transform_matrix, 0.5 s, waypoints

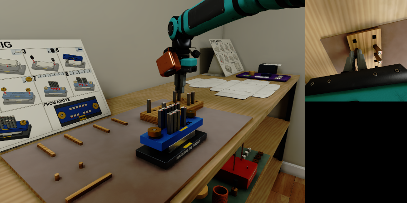R 694 -411 76, 0 0 -100, -100 1 0, 9. Camera 288 272 258, 60 -75 -28, -79 -62 -1
matrix: -0.011 -1.000 0.004 0.694 -1.000 0.011 0.003 -0.411 -0.003 -0.004 -1.000 0.076; gripper: 0.009

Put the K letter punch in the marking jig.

matrix: -0.011 -1.000 0.005 0.694 -1.000 0.011 0.002 -0.410 -0.002 -0.005 -1.000 0.134; gripper: 0.000
